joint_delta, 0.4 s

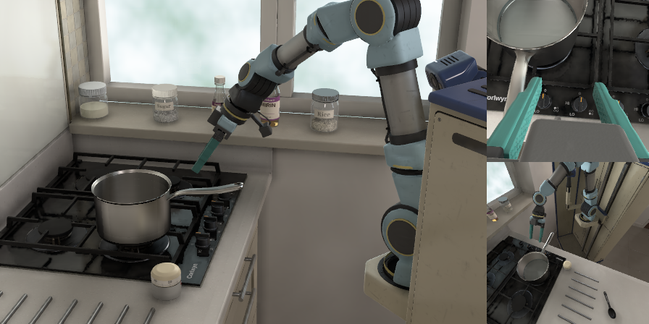R joints 78 11 0 117 38 30 -64, 337 -636 195, 39 -38 -84, -70 -71 0, 58. Torso joints 687. Camera 1113 656 854, -52 -75 -40, -82 57 0

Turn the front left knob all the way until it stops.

R427589420388291627708500
